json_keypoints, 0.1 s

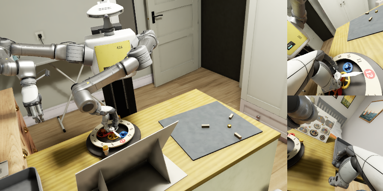R 522 -418 209, 0 1 -100, 100 0 0, 38, tips 14 23 134, 26 78 135, 7 78 136, -11 43 71. L 546 -116 75, 0 0 -100, 71 -70 0, 32, tips 14 -26 134, 26 -74 135, 6 -73 135, -11 -45 64. Base. Camera 1544 -125 762, -86 17 -48, 25 96 -11
{"right": {"points": [522.0, -418.5, 328.7, 493.2, -418.0, 208.7, 551.5, -417.7, 208.8], "thumb": [14.1, 23.3, 134.1], "index": [25.8, 77.8, 135.3], "middle": [6.8, 77.8, 135.7], "ring": [-10.9, 43.3, 71.2]}, "left": {"points": [545.6, -115.6, 195.2, 564.4, -134.0, 75.3, 527.7, -97.7, 75.1], "thumb": [14.4, -25.5, 134.4], "index": [26.2, -73.6, 135.5], "middle": [6.3, -73.2, 135.2], "ring": [-10.8, -44.6, 64.2]}, "base": [0.0, 0.0, 0.000]}

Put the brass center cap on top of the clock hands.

{"right": {"points": [521.7, -418.6, 328.7, 493.0, -418.1, 208.6, 551.4, -417.9, 208.9], "thumb": [14.3, 23.3, 134.1], "index": [25.8, 78.1, 135.3], "middle": [6.8, 78.6, 135.6], "ring": [-10.8, 43.3, 70.5]}, "left": {"points": [546.8, -115.9, 225.5, 565.4, -134.1, 105.6, 529.1, -98.3, 105.4], "thumb": [14.4, -27.5, 134.4], "index": [26.2, -74.3, 135.5], "middle": [6.3, -74.1, 135.2], "ring": [-10.8, -43.7, 70.2]}, "base": [-0.1, -0.1, 0.000]}
